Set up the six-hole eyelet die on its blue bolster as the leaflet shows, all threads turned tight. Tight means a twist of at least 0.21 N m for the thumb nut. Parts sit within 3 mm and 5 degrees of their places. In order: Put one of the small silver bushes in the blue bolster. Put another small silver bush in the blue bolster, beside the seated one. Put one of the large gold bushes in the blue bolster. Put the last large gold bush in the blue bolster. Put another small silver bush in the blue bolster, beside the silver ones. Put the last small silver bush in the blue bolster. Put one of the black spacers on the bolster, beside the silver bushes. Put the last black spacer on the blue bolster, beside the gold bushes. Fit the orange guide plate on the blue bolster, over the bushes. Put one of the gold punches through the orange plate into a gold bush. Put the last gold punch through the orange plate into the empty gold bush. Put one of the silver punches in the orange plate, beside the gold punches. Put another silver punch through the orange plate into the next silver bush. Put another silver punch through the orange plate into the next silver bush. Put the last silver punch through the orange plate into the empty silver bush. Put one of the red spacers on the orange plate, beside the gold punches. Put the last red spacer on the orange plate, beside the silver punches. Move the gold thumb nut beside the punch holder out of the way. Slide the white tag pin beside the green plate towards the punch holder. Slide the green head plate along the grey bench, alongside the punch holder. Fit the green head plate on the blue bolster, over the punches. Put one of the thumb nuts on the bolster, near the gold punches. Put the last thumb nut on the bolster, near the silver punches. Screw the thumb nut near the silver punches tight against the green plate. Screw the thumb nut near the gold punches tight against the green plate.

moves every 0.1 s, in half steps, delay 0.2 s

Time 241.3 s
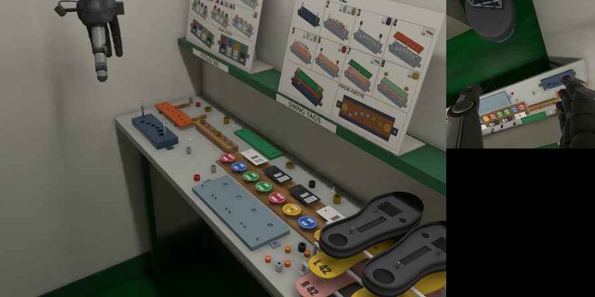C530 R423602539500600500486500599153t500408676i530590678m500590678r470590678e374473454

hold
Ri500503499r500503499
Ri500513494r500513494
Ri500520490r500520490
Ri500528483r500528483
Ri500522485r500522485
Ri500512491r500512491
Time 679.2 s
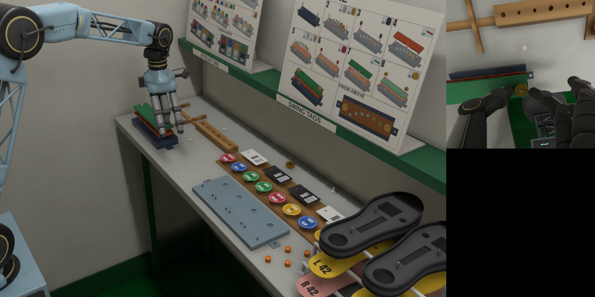C530 R451669588500600500539500408033t500472676i530603672m500528678r470611668e384571498

Ri500511491r500506495
R500498500
R500496500r500502498
Ri500502498
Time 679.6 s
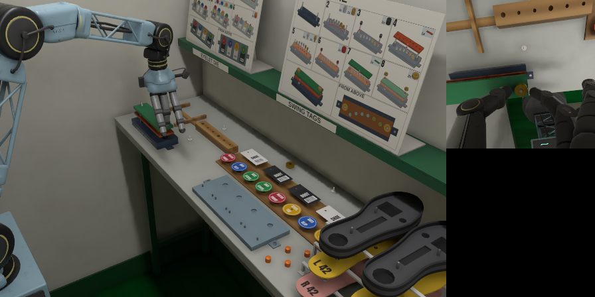C530 R451669588500600500539500408035t500470676i530620661m500528678r470622659e384571498

hold
hold
R502484498
R507466495
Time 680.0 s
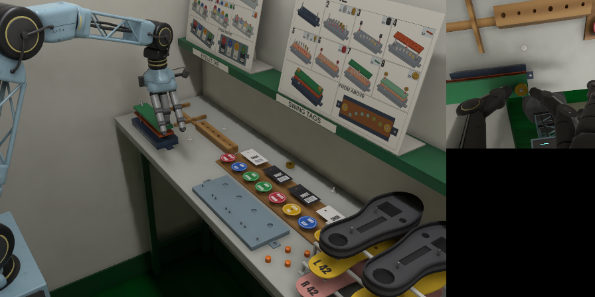C530 R451669588500600500539500408035t500470676i530624657m500528678r470624657e384571498

R529454477503496495500
R558458459504492491500
R586474440507490485500
R604494434510488482500
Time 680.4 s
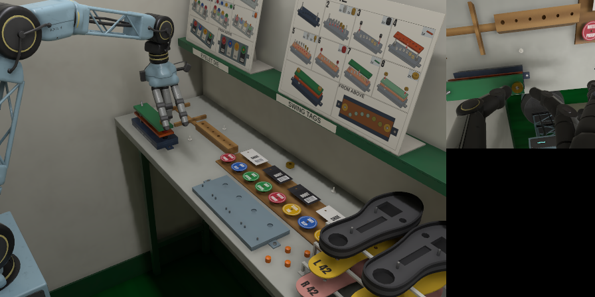C530 R454662585502600501541500409035t500470676i530624657m500528678r470624657e384570496

R608510431513484476500
R612516431516482473500
R611520429516480471500
R613522430518480471500
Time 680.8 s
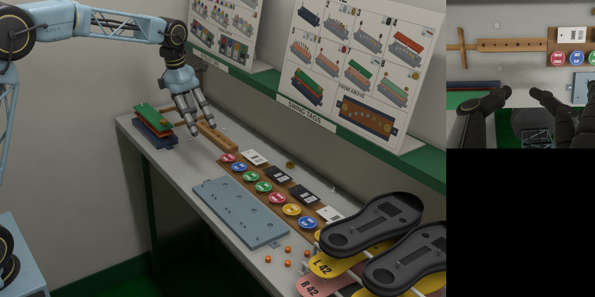C530 R475661572515598509550500413035t500470676i530624657m500528678r470624657e384567488

R608520431521480470500
R606522434523482470500
R592520442520486473500
R579518453517488477500
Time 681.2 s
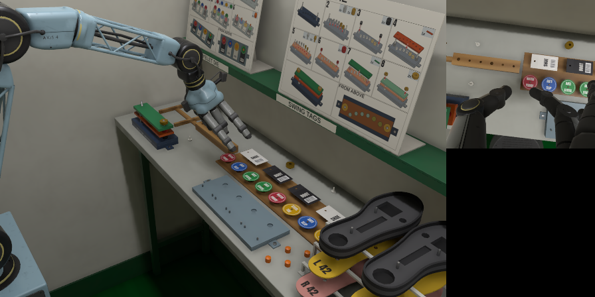C530 R495665560529593523560500420035t500470676i530624657m500528678r470624657e386565480

R571518462515490479500
R574522468516490481500
R579528476516490483500e554516487
R583534483515492485500e562522495
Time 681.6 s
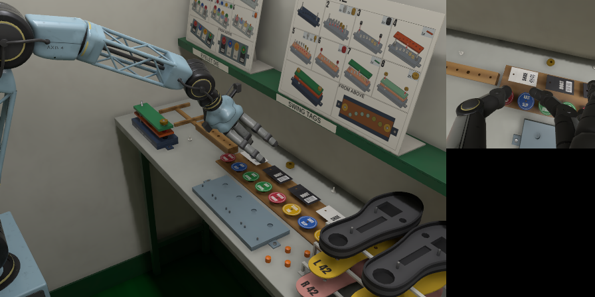C530 R515669550542583538568499427035t500470676i530624657m500528678r470624657e391566474

R593540493513492486500e580532498
R608550500510494490500e601546497
R609552508505496497500
R593546515499498504500
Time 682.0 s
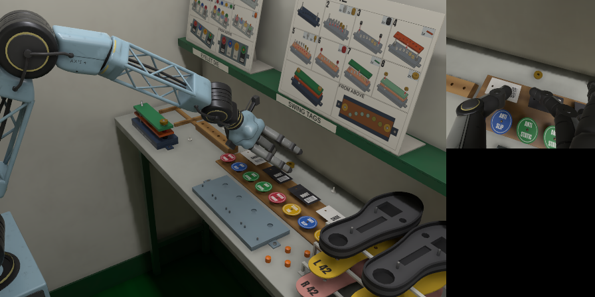C530 R533676547547575548573498432035t500470676i530624657m500528678r470624657e404570473

R568532516497498505500
R549524512497498505500
R525514507
R509504504
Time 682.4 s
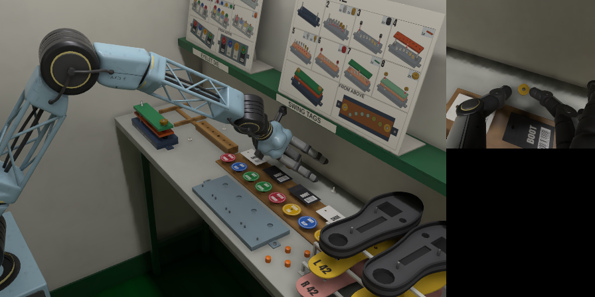C530 R550684549543576548574500433035t500470676i530624657m500528678r470624657e422581477

hold
hold
R500500500
hold
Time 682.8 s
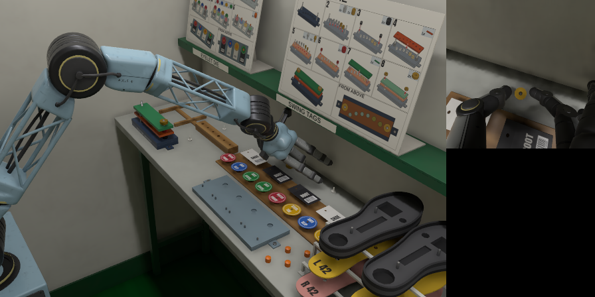C530 R552685550543577548575500434035t500470676i530624657m500528678r470624657e425583479

hold
R502502498
R502506498
R502512498
R500516500
R500516500
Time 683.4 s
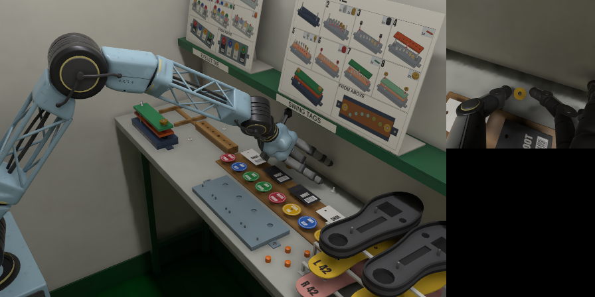C530 R553686549543577548575500434035t500470676i530624657m500528678r470624657e425584478

R500514500
R500510500
R500506500
hold
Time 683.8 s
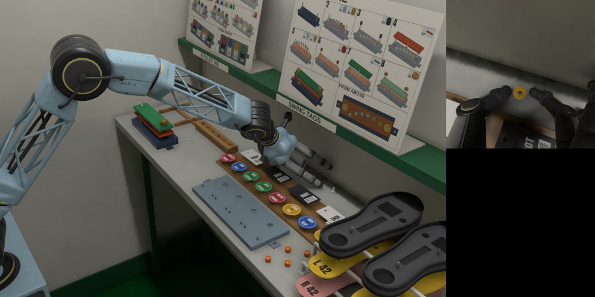C530 R553689549543577548575500433035t500470676i530624657m500528678r470624657e427585478

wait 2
Rt500503500m500496500
Rt500505500m500494500
R500500500
Rt500505500m500494500
Rt500505500m500494500
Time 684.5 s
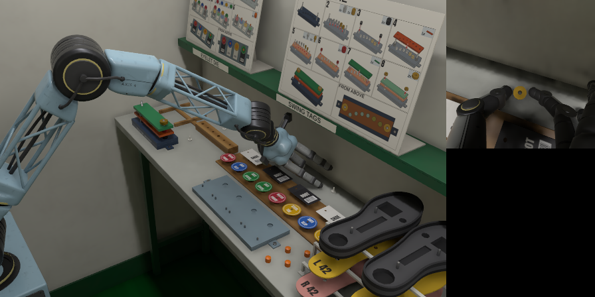C530 R553689549543576548575500433031t500471676i530624657m500525678r470624657e427585478

Rt500505500m500494500
Rt500502499i500499501m500496498r500499501
Rt500505498i500496503m500492496r500494505
Rt500504498i500493506m500493497r500493506
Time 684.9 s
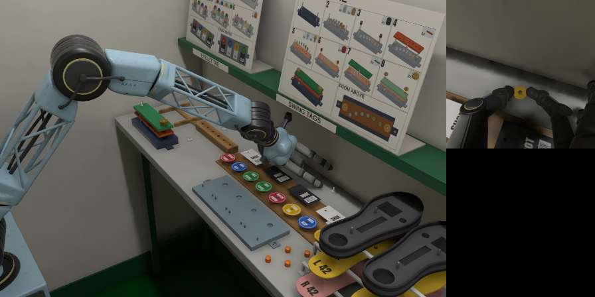C530 R553689549543577548575500433023t500475676i530624657m500521679r470624657e427585478

R500498500t500503499i500493506m500495498r500492506
R498496500i500495504m500497499r500492506
R498492502i500493505m500496499r500492506
R498490500t500504499i500493505m500494498r500493505
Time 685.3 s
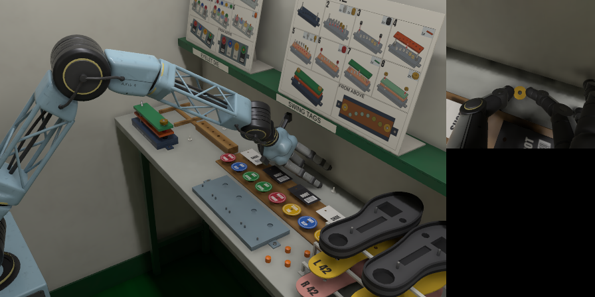C530 R553689549543577548575500433022t500475676i530619662m500520678r470620661e427585478

R498490500i500493505m500493498r500492505
R496488497t500503499i500494504m500495499r500492505
R491484496m500496499r500496503
R483478494i500499501r500500501
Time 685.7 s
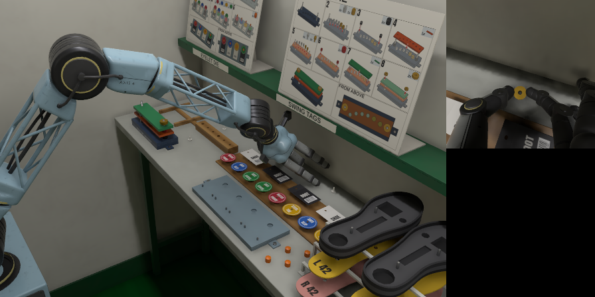C530 R552688549543577548575500434022t500475676i530612666m500521678r470613666e426584478

R466468489500498500500i500501500r500502499
R446456485500494500500
R424440480500492500500
R406434482500490502500
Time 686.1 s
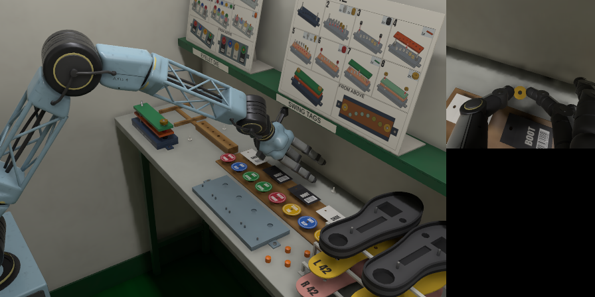C530 R549684548543577548575500434022t500475676i530609669m500521678r470609669e422581477

R392438500500488502500m500494498r500499500
R386448519500486502500t500504499i500498501m500493498r500497502
R385466543500484502500i500497502m500492497r500495503
R387482562500482502500t500505498i500495503r500493504
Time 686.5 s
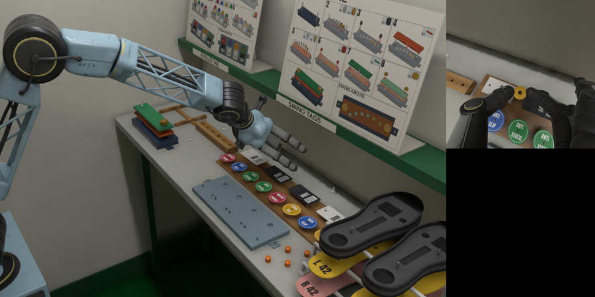C530 R530671546540576551579500439022t500475676i530609669m500521678r470609669e406571470

R390492575500480502500i500494503m500492497r500492504
R394494578500482502500t500506498i500495503r500493504
R394494578500482502500i500494503r500494503
R394496578500480500500t500504499i500495503m500493498
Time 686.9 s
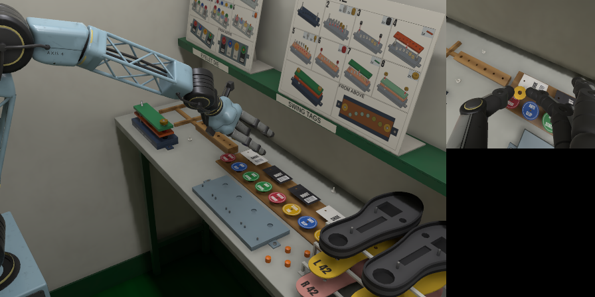C530 R508667557534576555585500448022t500475676i530605672m500520678r470602673e392565469

R394496578500480500500t500503499i500498500m500496499r500502499
R394496578500480502500t500502499i500504498m500497499r500507497
R393496580500482502500i500508496r500509495
R394496578500482500500i500508495r500508495
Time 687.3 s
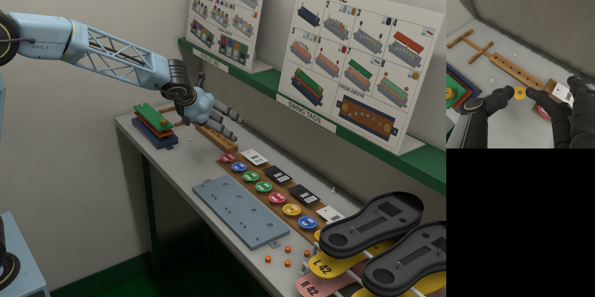C530 R486666573527576559591499460022t500475676i530599675m500520678r470597675e384563469

R392494578500482500500i500506496r500506496
R394494578500482502500
R396496578502484502500
R393496580502484500500i500502499r500502499
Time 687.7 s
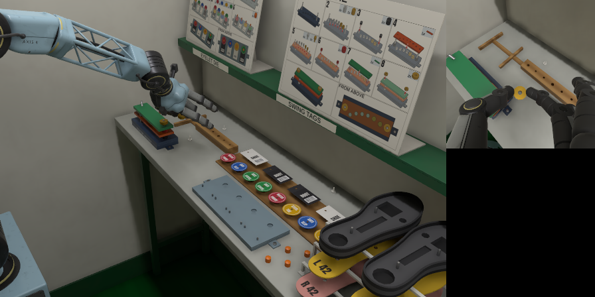C530 R464665589519577561596499471023t500475676i530607670m500521678r470607670e379562471

R394496578500486500500
R396494576500486500500
R408496567502490500500
R425496556502492500500
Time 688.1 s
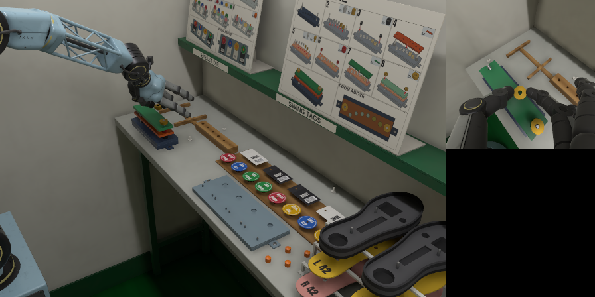C530 R442664605512577563598500482023t500475675i530610668m500521678r470610668e376562475

R449504540
R472508527
R489508512500498500500
hold
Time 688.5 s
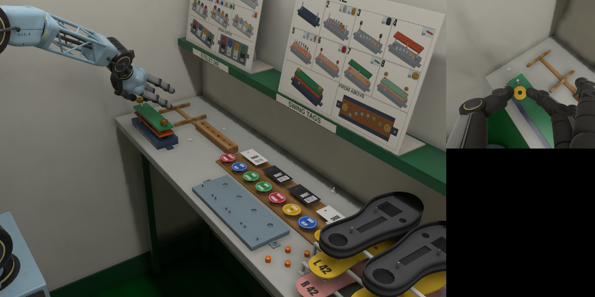C530 R426664617508577564599500487023t500475675i530610668m500521678r470610668e375563479

hold
hold
hold
hold
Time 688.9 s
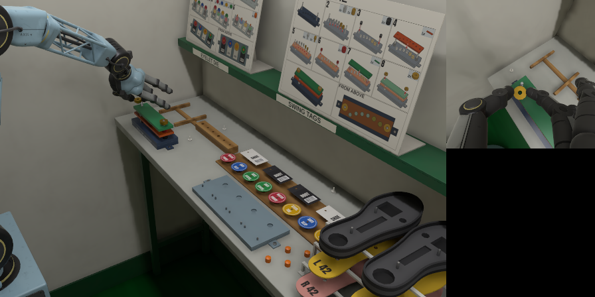C530 R425665619508577564599500488023t500475675i530610668m500521678r470610668e375563480

hold
R503500515
R508500530
R510502533
R505502524
R503500513
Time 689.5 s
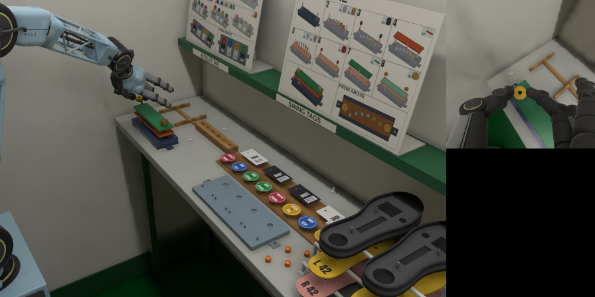C530 R426665623508577564599500488023t500475675i530610668m500521678r470610668e377564482

hold
R500502500
R498502498
R500504500
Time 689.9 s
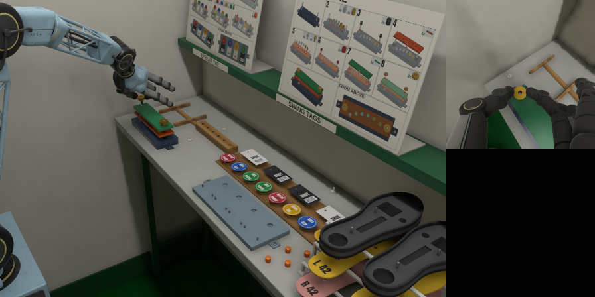C530 R427666625508577564599500488023t500475675i530610668m500521678r470610668e378565485

R500506500
R500506500
hold
R500502500
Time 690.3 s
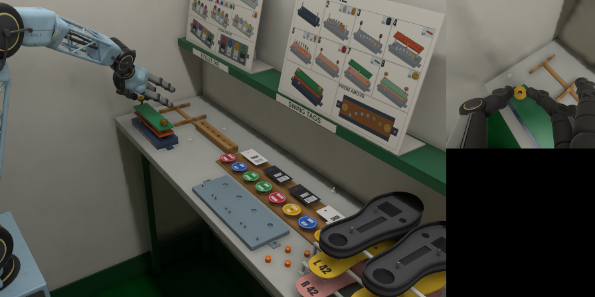C530 R427667625508577564599500488023t500475675i530610668m500521678r470610668e379565485

hold
hold
hold
hold
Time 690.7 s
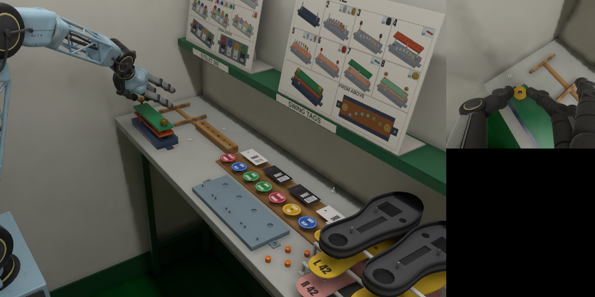C530 R427667625508577564599500488023t500475675i530610668m500521678r470610668e379565485

R500506498
R500512498
R500514500
R500510500
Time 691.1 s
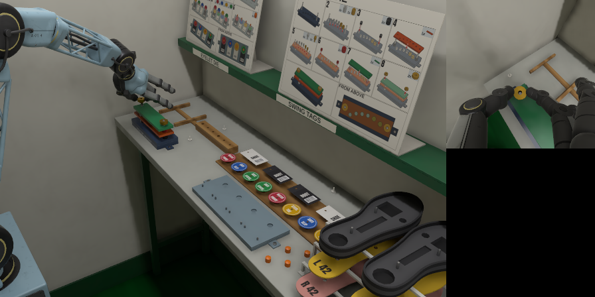C530 R427668625508577564599500488023t500475675i530610668m500521678r470610668e379565485

R500506500
hold
Rm500495498
hold
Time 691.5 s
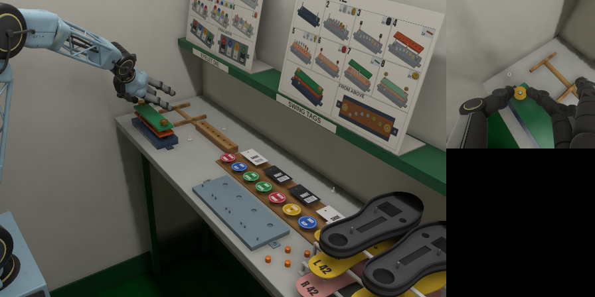C530 R427670625508577564599500488022t500476675i530610668m500521678r470610668e380565486

hold
Rt500501500m500497499
Rt500501500m500500501
Rt500499500m500501500
Rm500501500
Rt500498500
Rt500498500m500501500
Rt500495500m500505500
Rt500497500
Ri500504497m500505500r500504497
Rt500499500i500509494m500502499r500509494
R500498500i500511492m500501500r500511492
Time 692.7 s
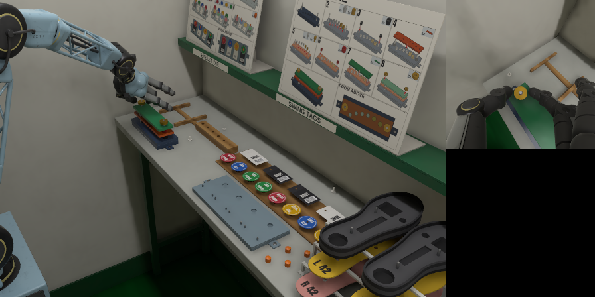C530 R427670625508577564599500488032t500471675i530610668m500527678r470610668e380565486

Rt500499501i500509493r500509493
R500496500i500505495r500506495
Ri500504496
Ri500504496r500502498
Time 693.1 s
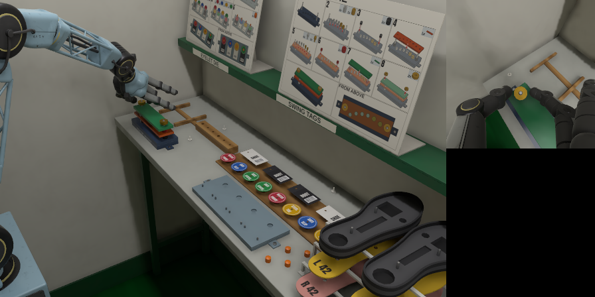C530 R427670625508577564599500488035t500471676i530621660m500529678r470621660e380565486

Rr500501499
hold
R500496500496500501500
R500486502487500503500
R499480504479500504500
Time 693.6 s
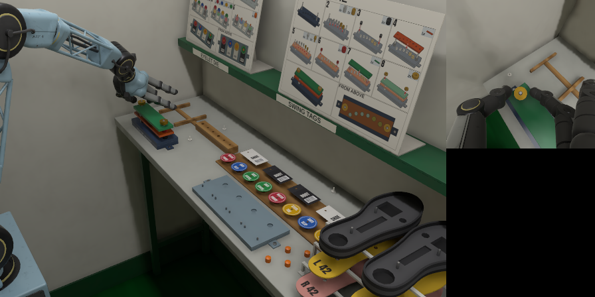C530 R427669625508577564599500488035t500470676i530621661m500529678r470624657e380565486

R501478504475500503500
R502484502479500502500
R502490500488500500500
hold
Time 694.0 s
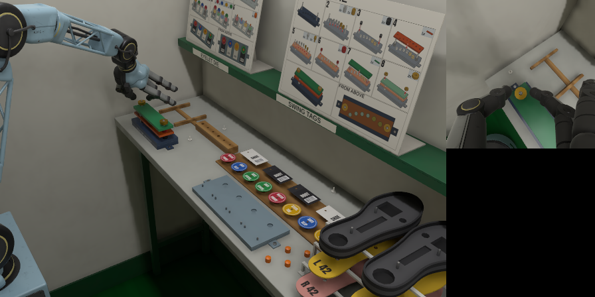C530 R427666626506585552599501488035t500470676i530621661m500529678r470625657e378566490

hold
hold
Rt500496501i500503497m500503501r500498501
Rt500483505i500497503m500517505r500491508
Rt500459506i500484511m500536505r500479515
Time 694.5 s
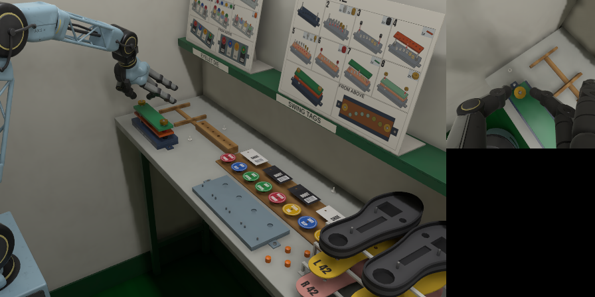C530 R427665626506587550599500488035t500470676i530621661m500529678r470625657e378567492

Rt500445500i500475515m500551500r500473517
Rt500453495m500541496r500474514
Ri500484507m500526494
Ri500492503m500514496
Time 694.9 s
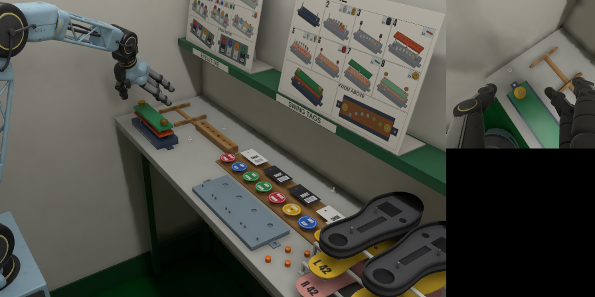C530 R427665626506587550599500488119t500428682i530602673m500571683r470602673e378567492

Rt500493497
Rt500496499m500504499
R500500500494500501500t500501499i500495500m500496500r500496500
R500498502479500504500t500506500i500492501m500491500r500492501
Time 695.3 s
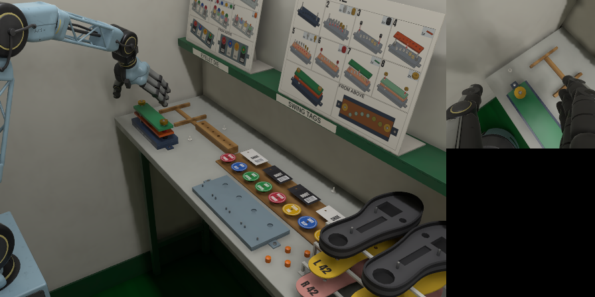C530 R427665626506587550599500488153t500409676i530591678m500591678r470591678e378567492

R501498506466500505500t500510500i500490500m500489500r500490500
R500500508462500504500t500510500i500490500m500489500r500490500
R501500506463500502500t500509500i500490500m500490500r500490500
R501498504463500502500t500508500i500490500m500490500r500490500
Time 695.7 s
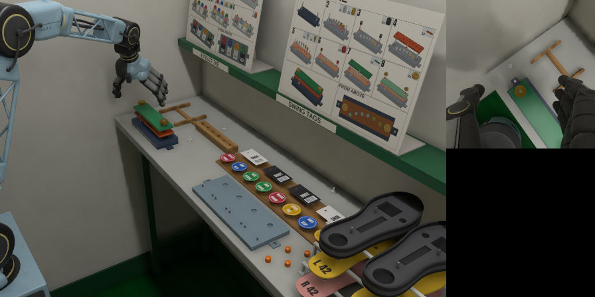C530 R427665626504593536599501488141t500416676i530581678m500580678r470581679e379569497

R501500506460500504500t500507500i500489500m500489500r500489500
R501500506460500504500t500506499i500489500m500489500r500489500e537552575
R501502506469488502500t500507499i500489500m500489500r500489500
R504500501484468501500t500507499i500489500m500489500r500489500
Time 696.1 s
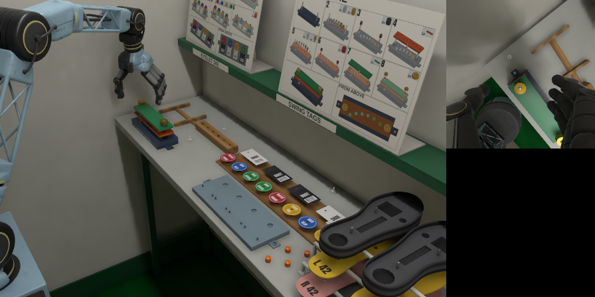C530 R427665626501599510599500488119t500425677i530568678m500567678r470568678e383576511

R498500500494444501500t500508500i500488500m500489500r500489500
R500500500498424500500t500509500i500488500m500489500r500489500
R500502500500412500500t500510500i500488500m500489500r500489500
R500500500500406500500t500511500i500489500m500488500r500488500
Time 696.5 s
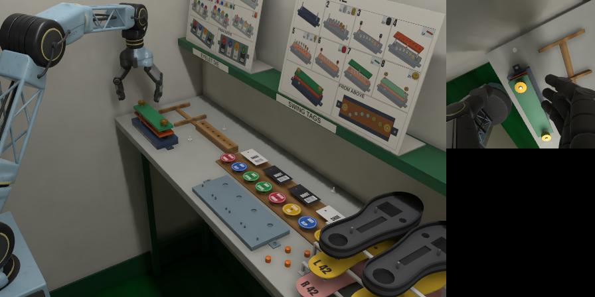C530 R427665627500600500599500516098t500433676i530555678m500554678r470555678e388582518

R500498500500404500500t500511500i500489500m500488500r500488500
R500500502498404500500t500510500i500488500m500488500r500488500
R500500502498406500500t500510500i500488500m500488500r500488500
R500500500500406500500t500510500i500489500m500494500r500488500
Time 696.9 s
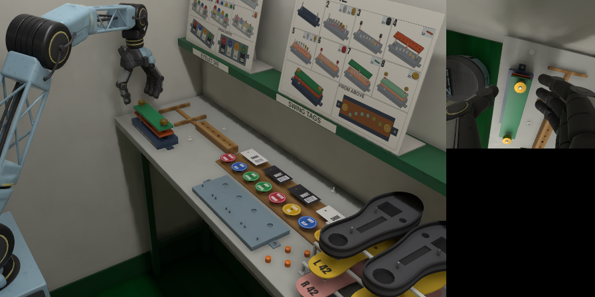C530 R427665627500600500568500574073t500444676i530541678m500540679r470542678e392583517

R498498498500406502500t500511500i500495500m500494500r500494500
R498500498500406502500t500512500i500496500m500496500r500495500
R500500500500406500500t500512500
R500500500500404500500t500512500
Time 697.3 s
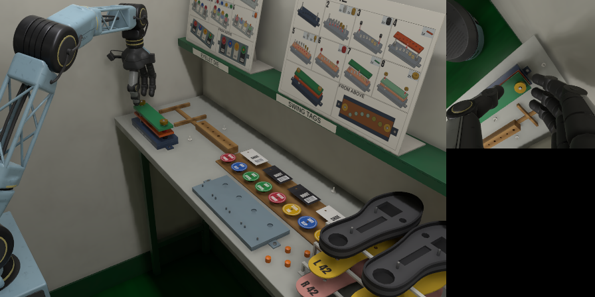C530 R426665627500600500507500600052t500456676i530530678m500531678r470530678e397584516

R498500500498404500500t500502499i500497499m500498499r500498499
R498500500498406500500t500501500i500499500m500499500r500500499
R498500500500406500500t500503500
R500500498500406500500t500503500m500499500r500499500
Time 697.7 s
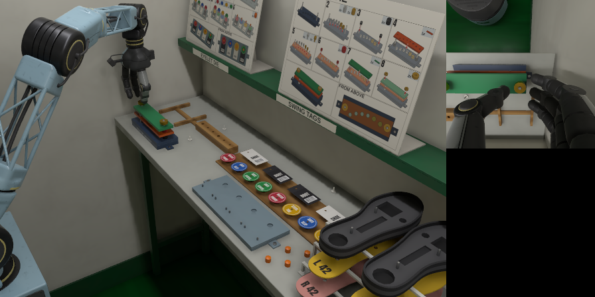C530 R426665627500600500443500582039t500465676i530528678m500528678r470527678e402585514

R500502498500404500500t500506499i500498499m500498499r500498500
R500500500500404500500t500502500i500501500m500501500r500500501
R500498500500406500500t500502500i500501500m500501500
R500498498500406500500
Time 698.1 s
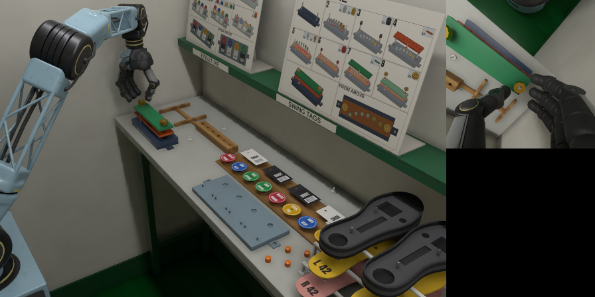C530 R426665627500600500404500528035t500469676i530527678m500527678r470526678e406587513

R500500498498406500500
R500500498498406500500
R500502500500408500500e534518495
R500500498500422500500
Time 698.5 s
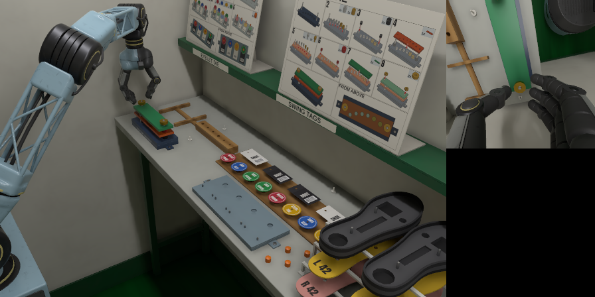C530 R426665626500600500407500462035t500470676i530528678m500528678r470528678e412589512

R502500498500442500500e531520496
R500500502500466500500
R500500500
hold
